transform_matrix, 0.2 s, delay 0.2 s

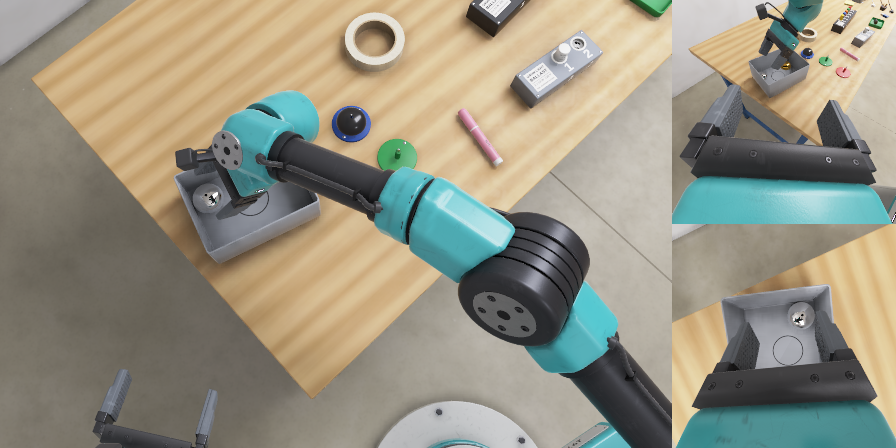R 790 139 112, 12 64 -76, 99 -5 11, 70. L 529 305 272, 72 -63 -28, -68 -72 -12, 94. Camera 427 122 977, 24 -13 -96, -51 -86 -2
right matrix: -0.033 0.992 0.119 0.790 0.769 -0.051 0.638 0.139 0.639 0.112 -0.761 0.112; gripper: 0.070
left matrix: 0.129 -0.680 0.722 0.529 -0.280 -0.723 -0.631 0.305 0.951 -0.120 -0.284 0.272; gripper: 0.094

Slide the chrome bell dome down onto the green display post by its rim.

right matrix: -0.032 0.992 0.119 0.799 0.768 -0.052 0.638 0.159 0.639 0.112 -0.761 0.068
